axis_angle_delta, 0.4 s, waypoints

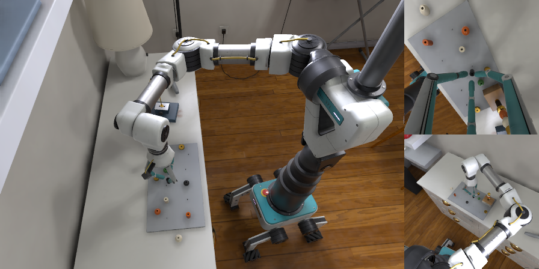R 564 -63 862, 0 0 -100, 37 -93 0, 19, tips 0 -17 198, 13 8 198, -13 8 198. Camera 533 337 1689, -14 -54 -83, -96 26 -1

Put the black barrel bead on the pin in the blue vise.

position: -0.1 0.0 -3.5; rotation: 0.02 -1.00 0.00 0.4; gripper: 2.3; thumb: 0.0 -0.1 0.1; index: 0.3 0.1 0.2; middle: -0.3 0.1 0.2
